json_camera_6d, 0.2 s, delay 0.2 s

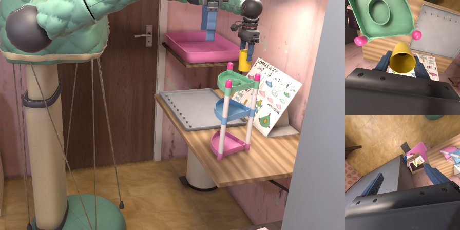R 92 -221 1080, -5 91 42, -3 -42 91, 110. L 322 -259 1818, -5 91 42, -30 -42 86, 57. Base. Camera 1712, 5 -91 -42
{"right": {"position": [0.092, -0.221, 1.080], "rotation": [-0.998, -0.035, -0.054, -0.034, -0.423, 0.905], "gripper": 0.110}, "left": {"position": [0.322, -0.259, 1.818], "rotation": [-0.951, 0.083, -0.297, -0.304, -0.416, 0.857], "gripper": 0.057}, "base": [0.000, 0.000, 0.000]}

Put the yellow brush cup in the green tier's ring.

{"right": {"position": [0.091, -0.221, 1.079], "rotation": [-0.998, -0.034, -0.054, -0.034, -0.423, 0.906], "gripper": 0.110}, "left": {"position": [0.287, -0.245, 1.736], "rotation": [-0.951, 0.083, -0.297, -0.304, -0.415, 0.858], "gripper": 0.054}, "base": [0.000, 0.000, 0.000]}
